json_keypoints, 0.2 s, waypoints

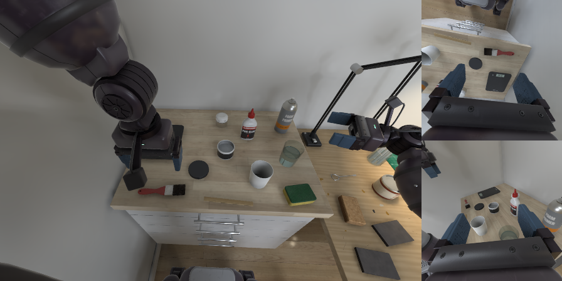R 534 -360 257, 35 94 -7, 94 -35 -1, 94. L 356 137 307, 2 2 -100, 0 100 2, 94. Camera 134 5 618, 68 3 -74, 4 -100 0
{"right": {"points": [492.3, -472.2, 266.0, 480.5, -340.1, 258.1, 587.3, -379.8, 256.8]}, "left": {"points": [353.6, 134.6, 427.2, 355.9, 194.3, 308.6, 355.9, 80.4, 306.0]}}

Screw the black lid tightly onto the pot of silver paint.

{"right": {"points": [493.1, -467.6, 262.9, 482.4, -335.4, 256.2, 588.9, -376.0, 254.5]}, "left": {"points": [354.8, 81.1, 392.8, 362.6, 146.1, 277.1, 361.8, 32.3, 269.4]}}
